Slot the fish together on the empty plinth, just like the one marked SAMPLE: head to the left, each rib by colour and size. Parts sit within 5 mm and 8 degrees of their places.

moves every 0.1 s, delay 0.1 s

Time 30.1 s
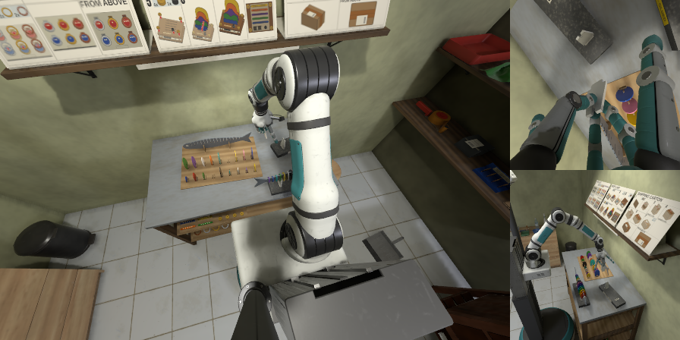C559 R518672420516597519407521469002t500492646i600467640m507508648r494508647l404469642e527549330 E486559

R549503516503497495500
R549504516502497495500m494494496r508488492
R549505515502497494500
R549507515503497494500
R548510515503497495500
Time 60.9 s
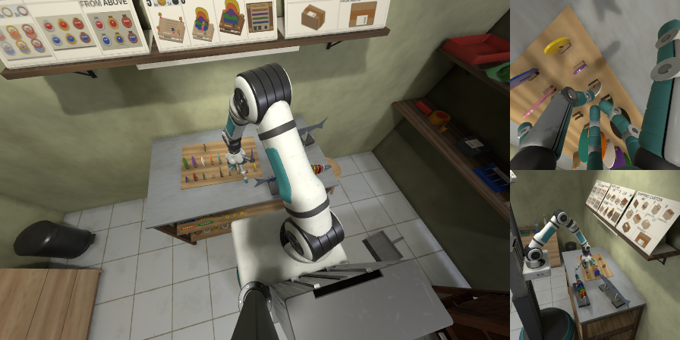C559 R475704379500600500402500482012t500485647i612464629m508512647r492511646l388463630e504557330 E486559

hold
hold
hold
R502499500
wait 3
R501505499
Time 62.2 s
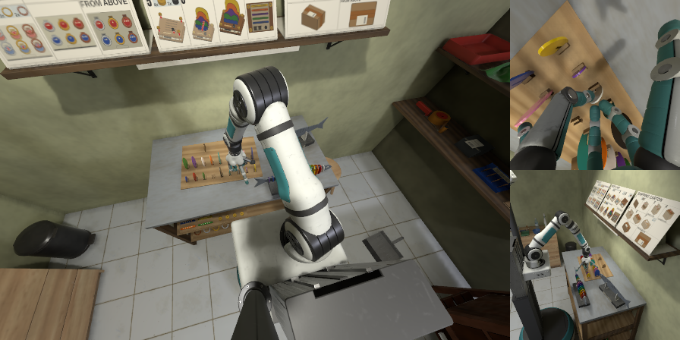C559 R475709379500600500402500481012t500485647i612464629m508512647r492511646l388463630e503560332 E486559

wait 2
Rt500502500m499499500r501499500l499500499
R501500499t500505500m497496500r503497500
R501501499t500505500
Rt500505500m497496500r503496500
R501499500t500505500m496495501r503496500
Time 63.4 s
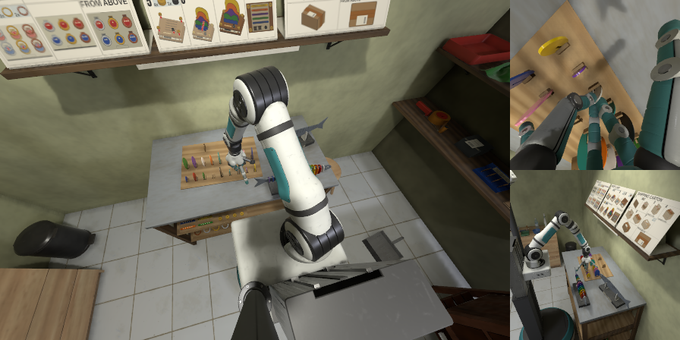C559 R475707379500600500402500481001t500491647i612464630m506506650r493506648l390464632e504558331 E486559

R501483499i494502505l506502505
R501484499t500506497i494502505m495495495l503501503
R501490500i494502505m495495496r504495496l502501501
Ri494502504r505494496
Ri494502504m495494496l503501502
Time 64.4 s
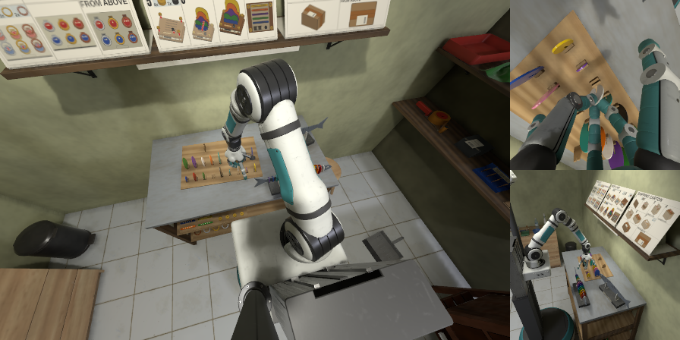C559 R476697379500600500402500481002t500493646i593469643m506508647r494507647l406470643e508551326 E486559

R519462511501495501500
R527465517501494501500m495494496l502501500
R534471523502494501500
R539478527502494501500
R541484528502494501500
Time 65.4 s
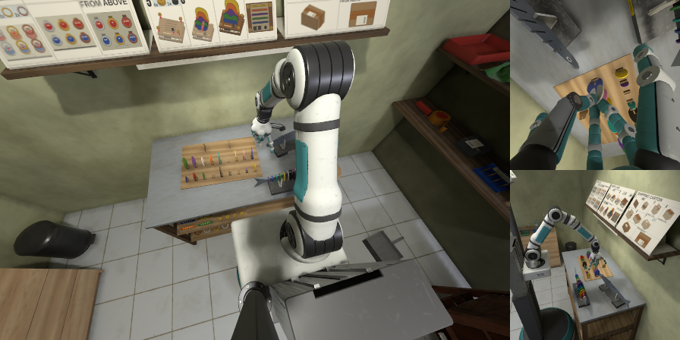C559 R512675405494600506408497461002t500493646i589471645m506508647r494507647l410471644e530546327 E486559

R538499525
R531499520501499500500
R523500515
R512503508
R504505501
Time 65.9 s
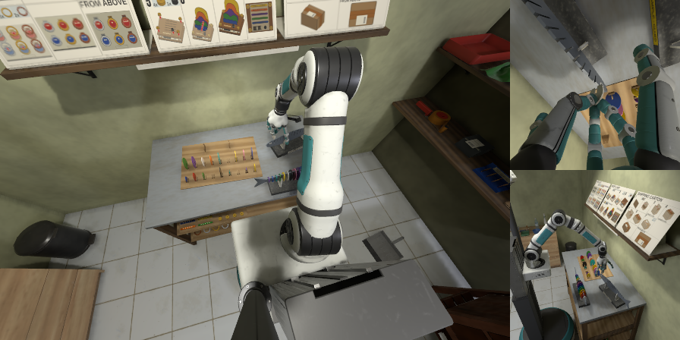C559 R528675417492599507410496457002t500493646i589471645m506508647r494507647l410471644e536550332 E486559

R500504499
R500503499
hold
hold
hold
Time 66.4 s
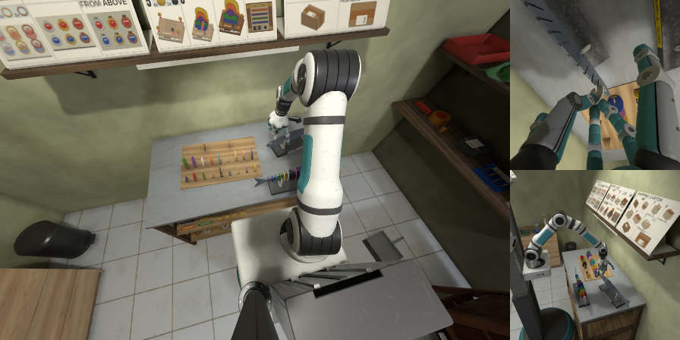C559 R528677417493600507410497457002t500493646i589471645m506508647r494507647l410471644e536551333 E486559

hold
hold
Rt500505497r505493495l501500501
hold
hold
R500499499
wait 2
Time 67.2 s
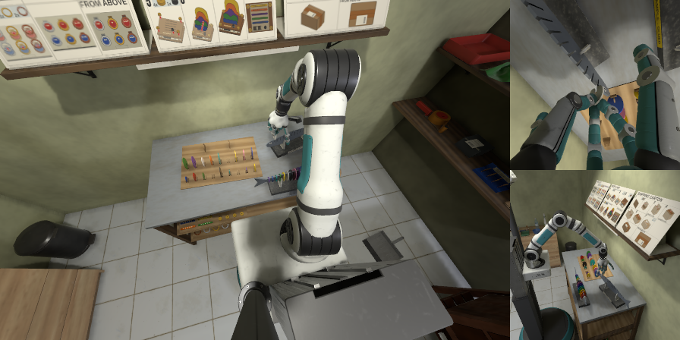C559 R528677417493600507410497457001t500492646i589471645m506507647r494507647l411471645e536551333 E486559

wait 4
R500501498500499498500
R500503498500498496500
R500510498
R500517499
R501514499
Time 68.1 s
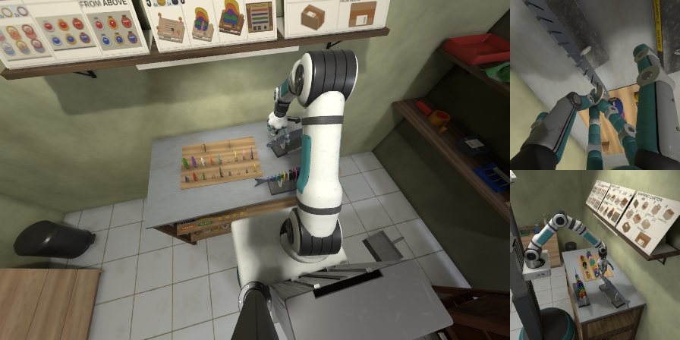C559 R528681417496600507411500455001t500492646i589471645m506507647r494507647l411471645e535553335 E486559

R501505499
R501503498
R500505499
R500506499
R500505499
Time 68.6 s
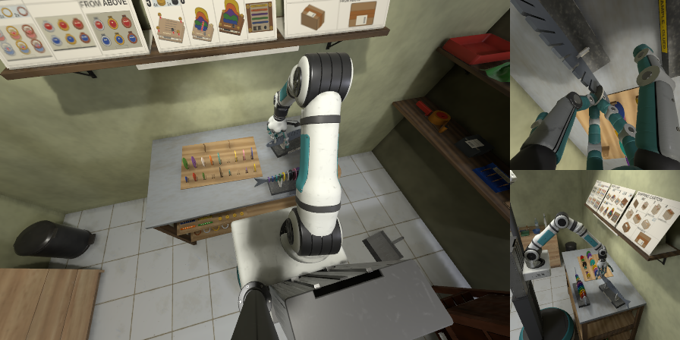C559 R528685417496600507411500455001t500492646i589471645m506507647r494507647l411471645e535554337 E486559

R501503499
R501501499
R501500499
hold
hold
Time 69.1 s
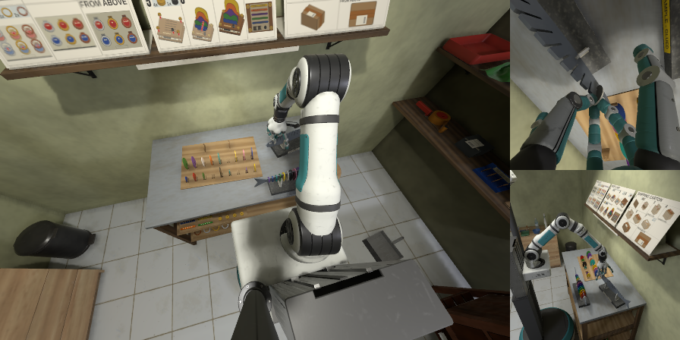C559 R528687416496600507411500455001t500492646i589471645m506507647r494507647l411471645e535555337 E486559

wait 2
Rt500503499m497497498r503497498
Rt500501500m500499500r500499500
Rt500499500m500501500r500501500
Rm500501500r500501500
Rt500499499m500501499r499501499
Rt500499499m501501499
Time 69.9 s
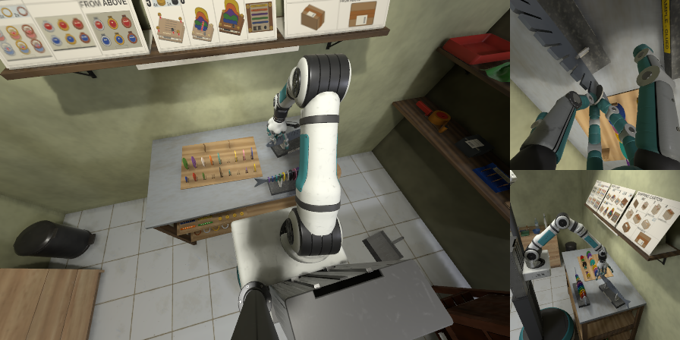C559 R528687416496600507411500455005t500491647i589471645m507509648r493509647l411471645e535555337 E486559

Rt500495499m502503499r498503499
Rt500496500
Ri509497495r499502500l491497495
Ri513496492l485495491
R500497500i513496492m500501500l482494489
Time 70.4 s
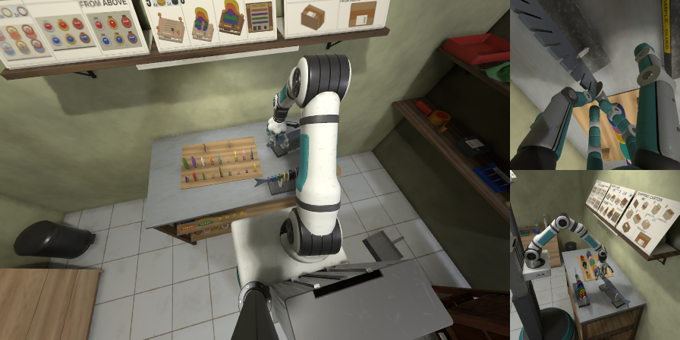C559 R528687416496600507411500455012t500486646i596469642m509511647r491511646l404469642e535555337 E486559

R500494500i513496491l485495489
R501489499t500499500i511496492m499500500l490497492
R501485499i509497493r501501500
R494485496i505498495
R483489491
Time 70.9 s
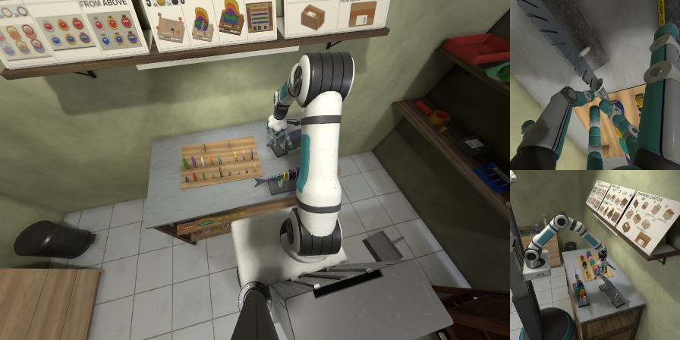C559 R527681416496600507410500455013t500485646i612464630m509512647r492512646l391465633e534552334 E486559

R471493486499501500500i502500498
R462495483499502500500i504499496
R456496481499502500500i504499496l496498496
R454498479499503500500
R454498479499504500500i504499496
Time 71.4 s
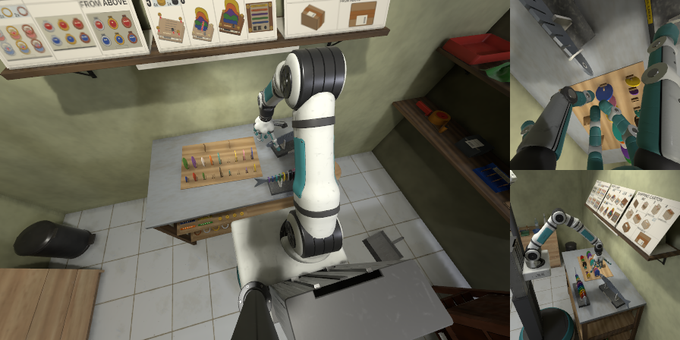C559 R506679407497600506409500459013t500485646i610465632m508512647r492512646l390464632e525548329 E486559

R454499479499504500500i504499496l496499496
R454499479499504500500
R454499479499504500500i504498496
R455499479499504500500
R455500479499504500500i503499497
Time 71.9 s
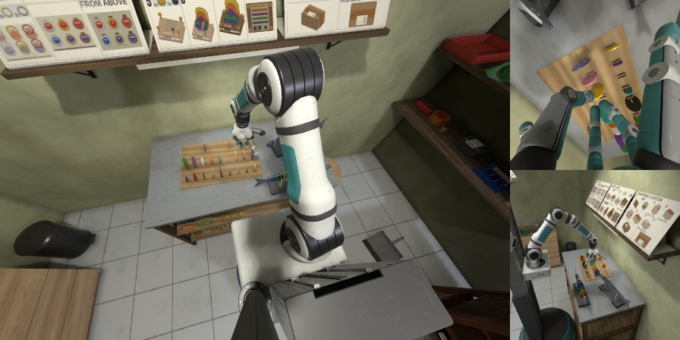C559 R480679396499600504406500466013t500485646i612463630m508512647r492512646l389464631e514548324 E486559

R454500480499503501500i500500499
R454501480499503501500
R455502479498504500500i501500499
R455503479498504500500i502499498
R455504480499504501500i502499498
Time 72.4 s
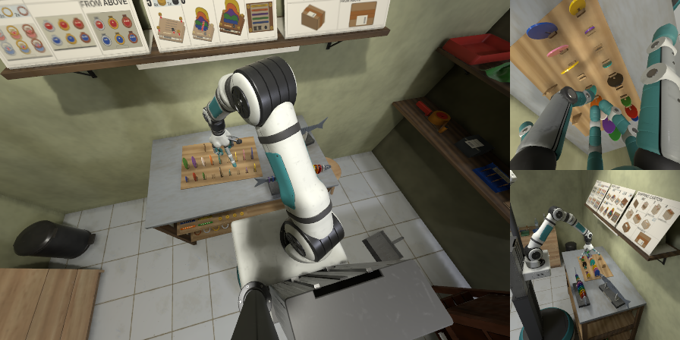C559 R454680384500600502404500473013t500485646i610464632m508512647r492512646l389464631e502551322 E486559

R455505480499504501500i504499496
R455507479499504500500
R455510480499503500500
R457513481499503500500
R458517481
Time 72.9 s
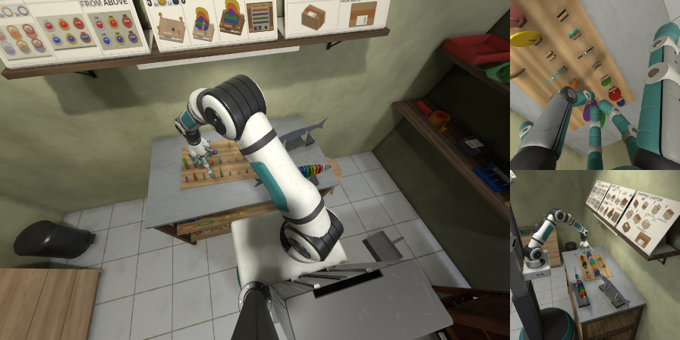C559 R428686374501600500402501480013t500485646i611464631m508512647r492512646l389464631e488560320 E486559

R463522483500501501500
R471527486
R482526490
R491522495
R498514498
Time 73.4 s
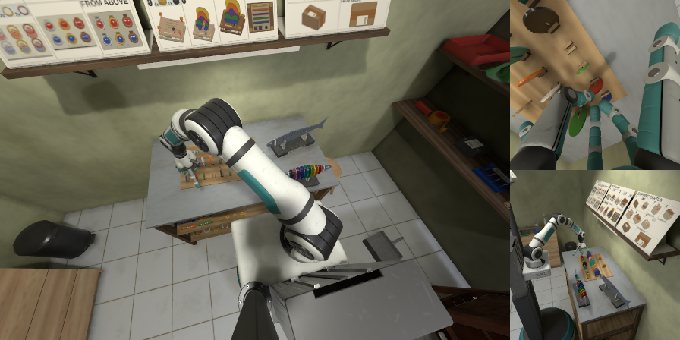C559 R414699367500600500402500481013t500485646i611464631m508512647r492512646l389464631e478572320 E486559

R501506499
R501500499
hold
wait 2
R501505499
R501511499
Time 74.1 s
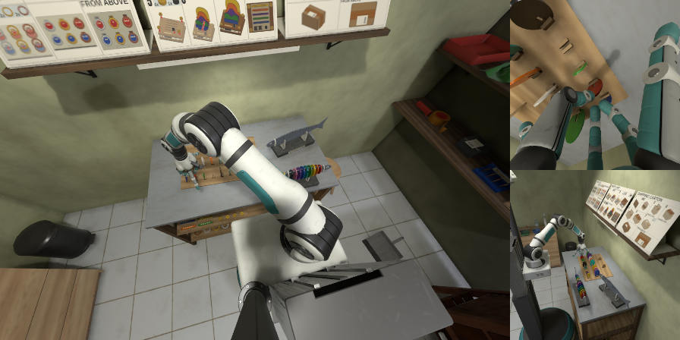C559 R414701367500600500402500481013t500485646i611464631m508512647r492512646l389464631e477573320 E486559

R501511499
R501507500
hold
R501499499
hold
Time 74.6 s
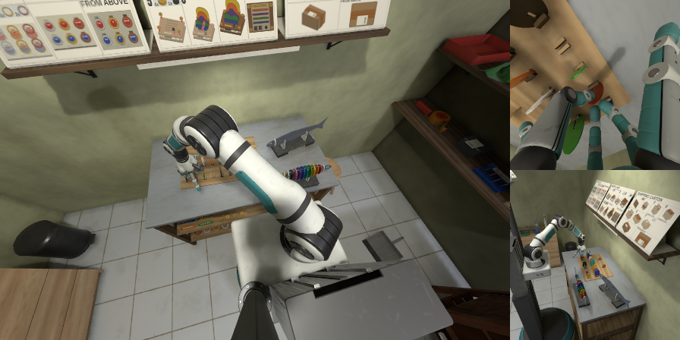C559 R414706367500600500402500481013t500485646i611464631m508512647r492512646l389464631e476576321 E486559

R501499499
Rt500501501i502499498m499498500r500499501l498499498
Rt500504500m497496500r502496500
R501500499t500505500m497496500
Rt500505500m496495500r503495500
R501500499t500505500m496494501r504496499
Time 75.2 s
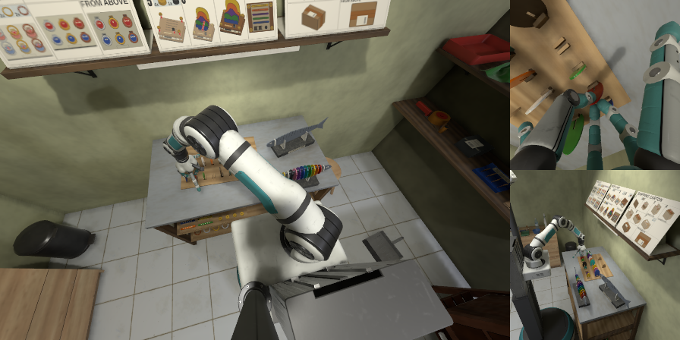C559 R414706367500600500402500481005t500490647i611464631m507508648r493509647l389464630e476576321 E486559

Rt500505500m495494501r505495501
R501498500t500502499m496496499r505495501
R502496500t500505497i499500500m495495494r504496496l500501500
R502493499t500507495i496501503m494493492r505494493l504501504
R501488499i493502506r505495493l507502506
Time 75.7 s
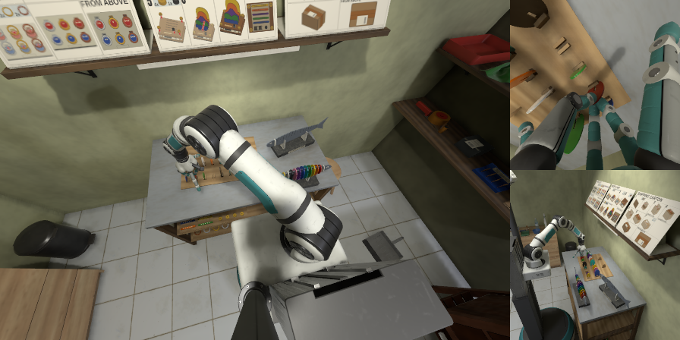C559 R414705367500600500402500481001t500492647i608465633m506506649r494507648l390465632e476575321 E486559

R501484499i494502505l507502506
R501482499i496501503m495494495l507502505
R501484499t500505497i497501502l505502504
R501490500
Ri498501501
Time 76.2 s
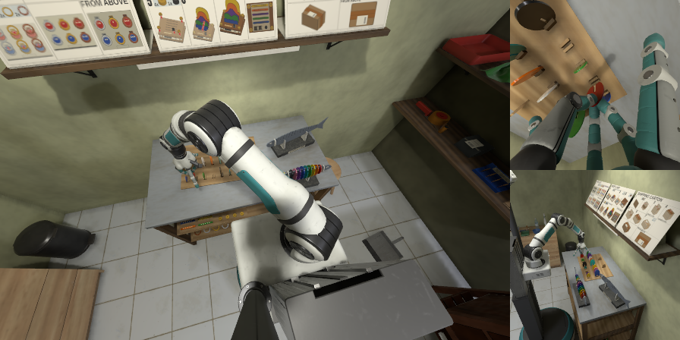C559 R414698367500600500402500481001t500492646i601467639m506507648r494507647l400468640e478571319 E486559

Ri497501502
R501498499i496501503l501500500
R502496499i495502503l501500500
R504487500i498501501
R508476502i501500499l504501502
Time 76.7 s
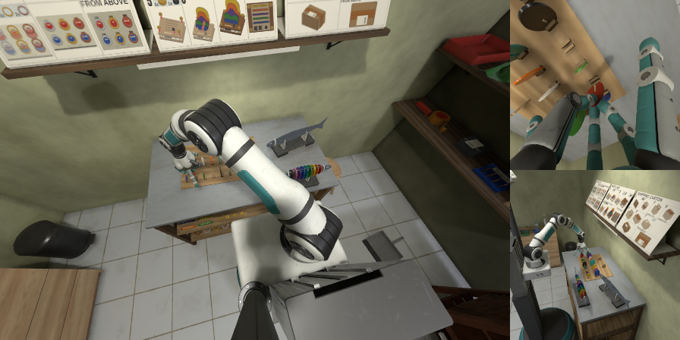C559 R415696367500600500402500481001t500492646i595469643m506507648r494507647l401468640e479569319 E486559

R518467507i499500500l505502503
R529466511500499500500i497501501l506502503
R538470515500497500500
R544475518500497500500i496501502l504501502
R547480519500497500500i496501502l504501502
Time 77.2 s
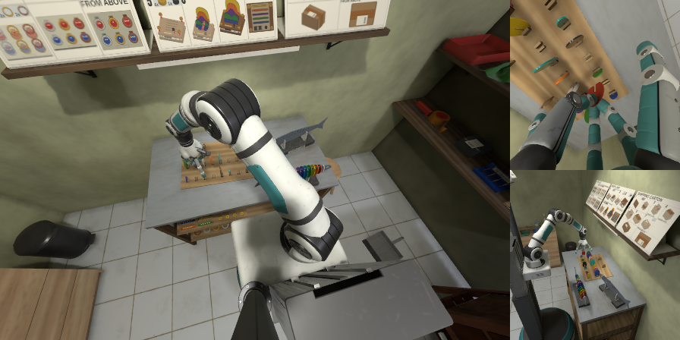C559 R431680374499600500402499478001t500492646i593470643m506507648r494507647l408470644e491556318 E486559

R547485519501496500500
R548488520501496500500
R549490520500497500500
R549491520500497500500
R549493520501496500500
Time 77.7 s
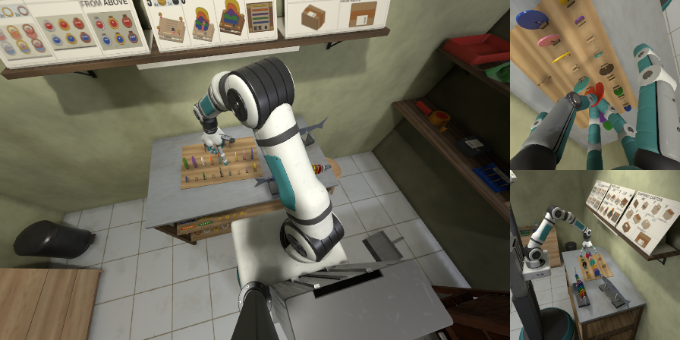C559 R457674386498600501404498471001t500492646i590471645m506507648r494507647l411471645e505548320 E486559

R550494520501496500500
R550495520501497500500
R550496520501497500500
R550497519500497500500
R549498520501497500500
